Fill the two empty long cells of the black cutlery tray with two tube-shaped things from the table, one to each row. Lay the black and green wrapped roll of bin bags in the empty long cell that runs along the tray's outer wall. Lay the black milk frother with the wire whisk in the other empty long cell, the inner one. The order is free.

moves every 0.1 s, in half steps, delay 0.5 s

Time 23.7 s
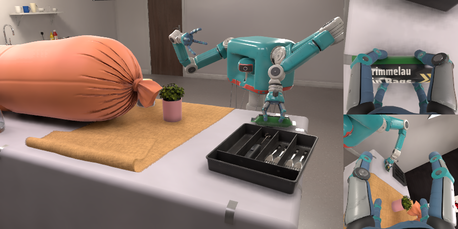C520 R536549697559508419423475442126t500427623i572500623m500572623r428500623e530600780 L610621557486590458413469462069t500542623i541500623m500460623r461500623e675529578

L508430523
L507434520
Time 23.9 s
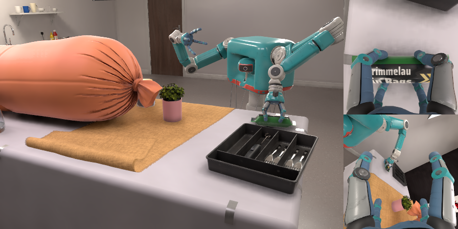C520 R536549697559508419423475442126t500427623i572500623m500572623r428500623e530600780 L610621558486590459413469462068t500542623i541500623m500460623r461500623e675529579

L503458512
L502484505
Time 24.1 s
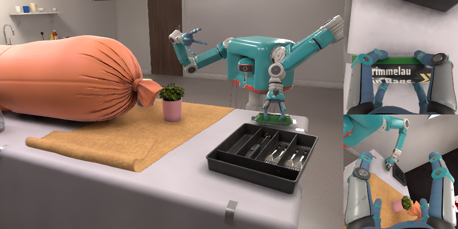C520 R536549697559508419423475442126t500427623i572500623m500572623r428500623e530600780 L611618558486590459413469462068t500542623i541500623m500460623r461500623e676526580

hold
hold
